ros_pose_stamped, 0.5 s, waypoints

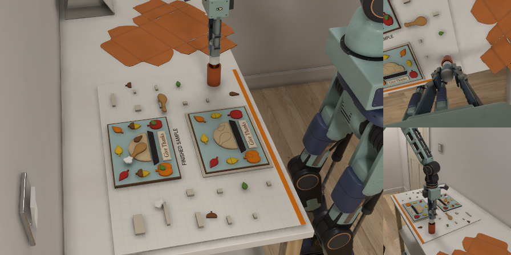R 381 -268 143, 0 1 -100, 0 -100 -1, 30. Base. Camera 711 1060 1018, -14 -74 -66, -98 20 -1
pose: {position: {x: 0.3808, y: -0.2676, z: 0.1434}, orientation: {x: -1.000, y: 0.002, z: -0.002, w: 0.004}}
gripper: {position: 0.0304}
base: {forward: 0.0000, left: 0.0000, turn_left: 0.000}

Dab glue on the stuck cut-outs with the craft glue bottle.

pose: {position: {x: 0.3768, y: -0.2362, z: 0.1834}, orientation: {x: -1.000, y: 0.002, z: -0.001, w: 0.004}}
gripper: {position: 0.0256}
base: {forward: 0.0003, left: 0.0005, turn_left: 0.001}
